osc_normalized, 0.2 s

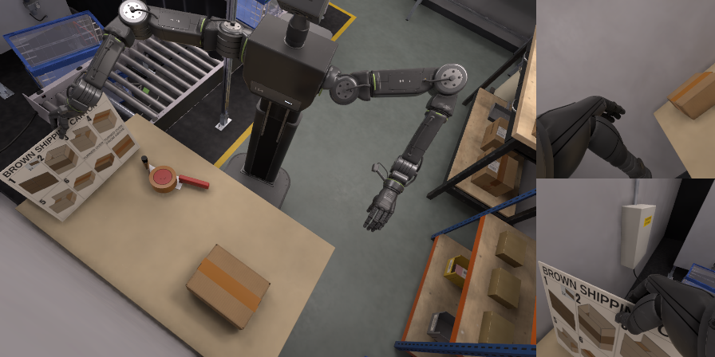R 548 -599 1054, 56 9 -82, -3 -99 -13, 0, tips 14 33 103, 18 42 105, 6 41 104, -10 39 102, -21 37 91. L 383 459 1117, 46 -7 -88, -87 12 -47, 81, tips 13 10 103, 17 -89 104, 3 -89 105, -10 -90 102, -23 -87 86. Base. Camera 894 135 1972, -50 -3 -87, -37 91 18

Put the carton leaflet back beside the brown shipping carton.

[0.000, 0.035, 0.140, 0.000, 0.000, 0.000, 0.99, 0.000, 0.000, 0.000, 0.000, 0.000, 0.000, 0.000, 0.000, 0.000, 0.000, 0.000, 0.000, 0.000, 0.000, 0.000, 0.000, 0.000, 0.000, 0.000, 0.000, 0.000, -1.00, 0.000, 0.000, 0.000, 0.000, 0.000, 0.000, 0.000, 0.000, 0.000, 0.000, 0.000, 0.000, 0.000, 0.000, 0.000, 0.000, 0.000, 0.000]
